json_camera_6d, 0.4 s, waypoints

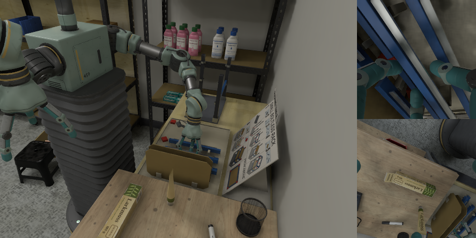R -354 40 567, -3 82 57, 39 -51 77, 142, tips 0 -82 147, 71 41 147, -71 41 147. L 50 159 1035, -11 94 31, 28 -27 92, 40, tips 0 28 147, 24 -14 146, -24 -14 146. Base. Camera 781, 3 -82 -57
{"right": {"position": [-0.354, 0.040, 0.567], "rotation": [-0.921, -0.242, 0.305, 0.388, -0.514, 0.765], "gripper": 0.142, "thumb": [0.000, -0.082, 0.147], "index": [0.071, 0.041, 0.147], "middle": [-0.071, 0.041, 0.147]}, "left": {"position": [0.050, 0.159, 1.035], "rotation": [-0.953, -0.187, 0.236, 0.281, -0.273, 0.920], "gripper": 0.040, "thumb": [0.000, 0.028, 0.147], "index": [0.024, -0.014, 0.146], "middle": [-0.024, -0.014, 0.146]}, "base": [0.000, 0.000, 0.000]}

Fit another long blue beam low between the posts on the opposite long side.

{"right": {"position": [-0.354, 0.040, 0.567], "rotation": [-0.921, -0.242, 0.305, 0.388, -0.513, 0.766], "gripper": 0.142, "thumb": [0.000, -0.082, 0.147], "index": [0.071, 0.041, 0.147], "middle": [-0.071, 0.041, 0.147]}, "left": {"position": [0.050, 0.159, 1.035], "rotation": [-0.953, -0.195, 0.232, 0.279, -0.266, 0.923], "gripper": 0.012, "thumb": [0.000, 0.012, 0.143], "index": [0.007, -0.005, 0.141], "middle": [-0.007, -0.004, 0.141]}, "base": [0.000, 0.000, -0.001]}
